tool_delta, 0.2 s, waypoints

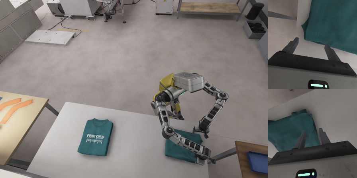R 447 1294 191, -1 100 -5, -29 -5 -96, 44. L 527 1303 409, 4 100 -8, -98 5 20, 90. Base. Camera 1391, -5 81 59, 100 6 0

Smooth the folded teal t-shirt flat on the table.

R518499500500501489500 B500500500
